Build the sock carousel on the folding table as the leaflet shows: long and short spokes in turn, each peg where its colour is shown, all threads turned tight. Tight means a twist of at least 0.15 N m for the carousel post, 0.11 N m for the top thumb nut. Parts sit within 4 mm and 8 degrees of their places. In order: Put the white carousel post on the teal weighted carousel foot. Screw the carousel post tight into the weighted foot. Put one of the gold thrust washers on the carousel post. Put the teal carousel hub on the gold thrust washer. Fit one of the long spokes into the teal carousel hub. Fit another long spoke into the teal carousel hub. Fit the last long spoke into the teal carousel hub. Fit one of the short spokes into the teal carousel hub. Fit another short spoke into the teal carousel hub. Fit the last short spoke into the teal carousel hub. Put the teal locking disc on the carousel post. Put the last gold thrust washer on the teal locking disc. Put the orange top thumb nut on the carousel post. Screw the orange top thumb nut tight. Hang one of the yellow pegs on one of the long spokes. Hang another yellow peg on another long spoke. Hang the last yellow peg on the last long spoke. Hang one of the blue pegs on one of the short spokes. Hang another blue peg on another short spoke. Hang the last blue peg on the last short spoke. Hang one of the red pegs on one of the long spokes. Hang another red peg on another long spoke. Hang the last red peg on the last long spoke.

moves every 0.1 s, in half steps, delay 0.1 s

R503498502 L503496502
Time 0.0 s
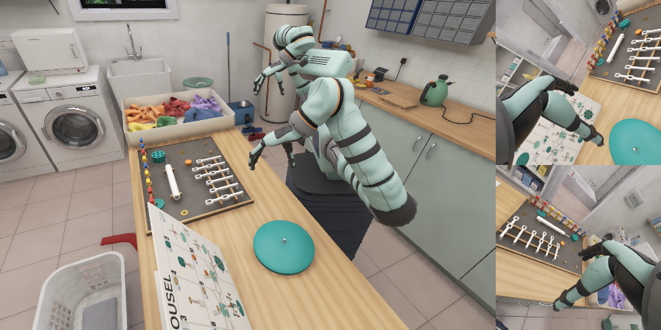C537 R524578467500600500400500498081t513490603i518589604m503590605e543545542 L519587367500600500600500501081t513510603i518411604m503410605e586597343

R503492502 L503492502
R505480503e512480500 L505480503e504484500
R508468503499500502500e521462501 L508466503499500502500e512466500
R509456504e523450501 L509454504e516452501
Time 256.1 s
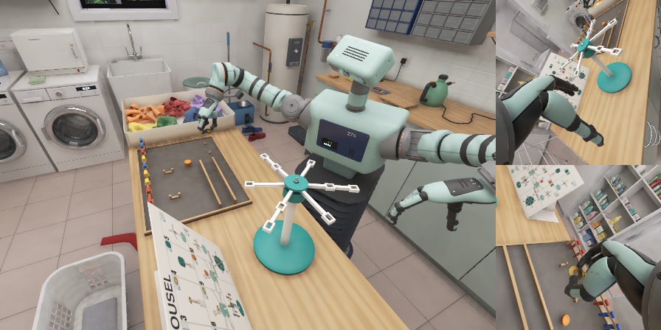C537 R472601430499600497441497419010t515523591i515554592m505538553e485587516 L584585322500600498597499478081t513510603i518411604m503410605e664567351

R573448418
R574450419
R572454420
R572462420
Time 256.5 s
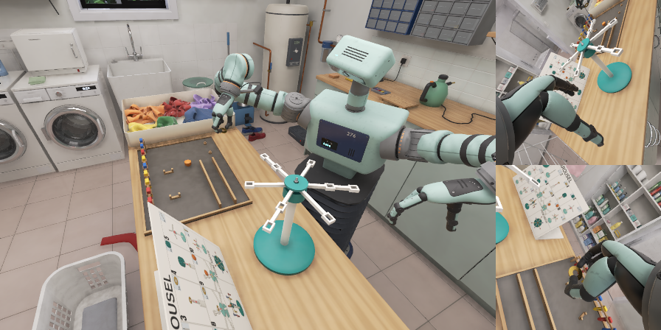C537 R488590412499600498441498419010t515523591i515554592m505538553e480581490 L585585321500600499597500478081t513510603i518411604m503410605e664567351

R573470418
R573478413
R574486412
R574494414e533484398
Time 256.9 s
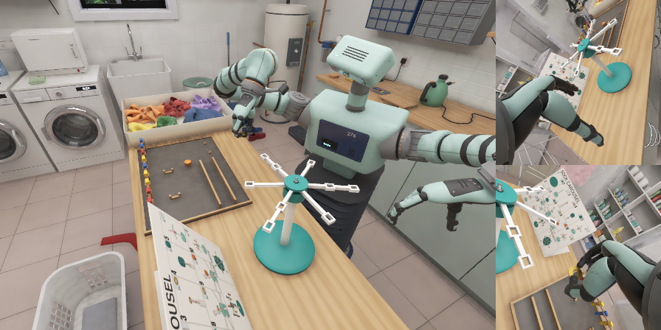C537 R502585396499600499441498419010t515523591i515554592m505538553e483574473 L584585322500600499597499478081t513510603i518411604m503410605e664567351

R574500414e540492399
R573502413e547494403
R572500415e553498408
R570502419
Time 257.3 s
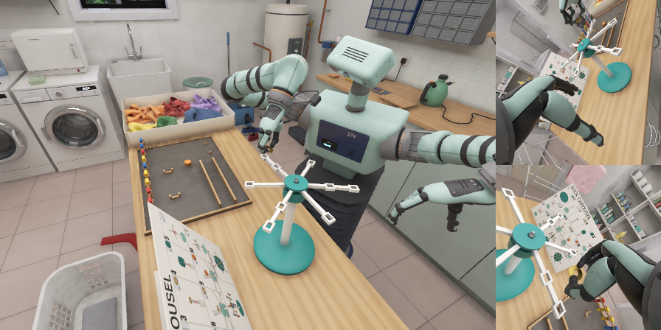C537 R521584373498600499441498419010t515523591i515554592m505538553e496569446 L585585321500600499597500478081t513510603i518411604m503410605e664567351

R562508426
R540520451
R521530477
R505522494
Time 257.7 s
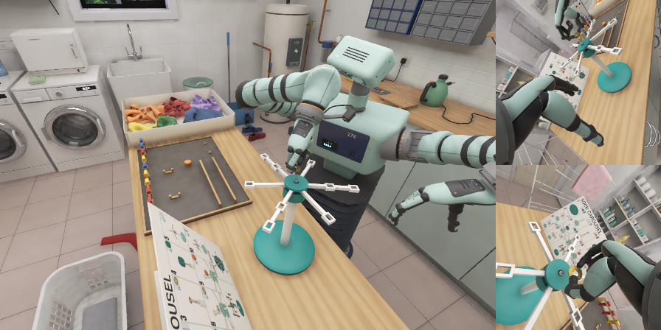C537 R533587360498600499441498419010t515523591i515554592m505538553e505570436 L585585321500600499597500478081t513510603i518411604m503410605e664567351

hold
hold
hold
hold
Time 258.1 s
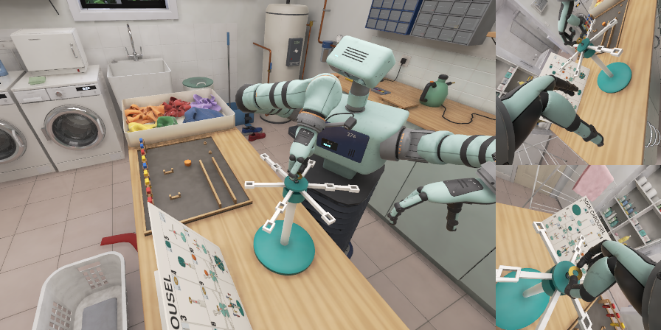C537 R533590359499600498441498419010t515523591i515554592m505538553e505571435 L584585322500600499597500478081t513510603i518411604m503410605e664567351

hold
R497498505
R496498507
hold
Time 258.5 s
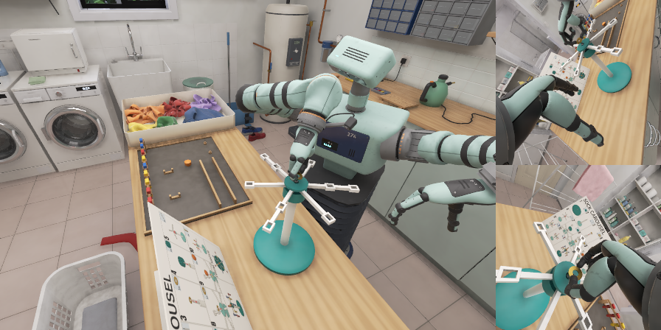C537 R534590359499600498441498419010t515523591i515554592m505538553e505572435 L585585321500600499597500478081t513510603i518411604m503410605e664567351

R499496506
R500496504
hold
R498496504496500496500
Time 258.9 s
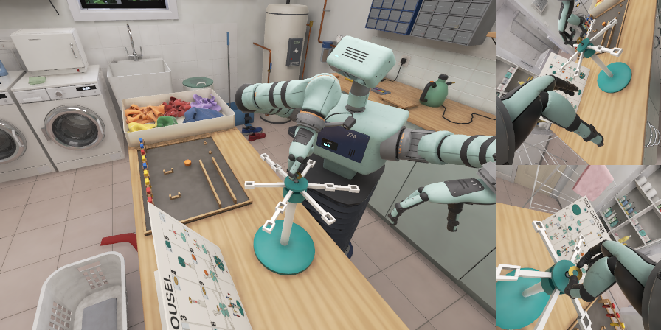C537 R533590359499600498441498419010t515523591i515554592m505538553e504572436 L585585321500600499597500478081t513510603i518411604m503410605e664567351

R498496504487500482500
R498498504482500478500
R498504504
R501510503497500496500e496522494
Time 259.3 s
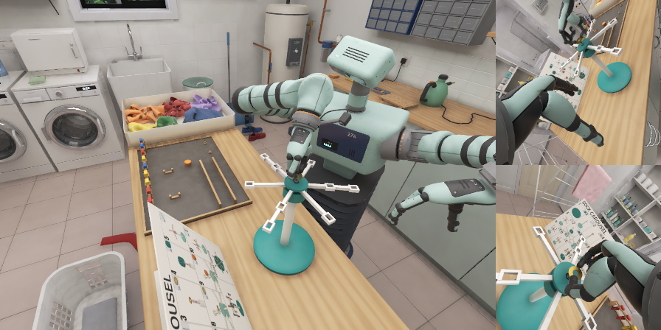C537 R533590359510599489441497419010t515523591i515554592m505538553e500576438 L584585321500600499597500478081t513510603i518411604m503410605e664567351

R504512502
R501510503
R498508504
R498506504
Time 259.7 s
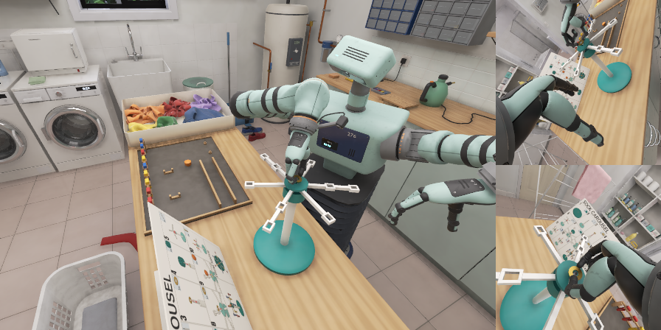C537 R534593359510599489441497419010t515523591i515554592m505538553e500578438 L585585321500600499597500478081t513510603i518411604m503410605e664567351

R500502504
R500500504
hold
hold
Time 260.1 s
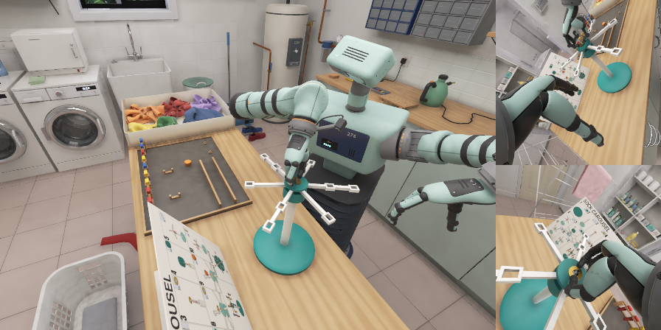C537 R533594359510599489441497419010t515523591i515554592m505538553e499579438 L585585321500600499597500478081t513510603i518411604m503410605e664567351

hold
Rt499505498i501494498
Rt500502499i501498499
Rt500499500i500501500
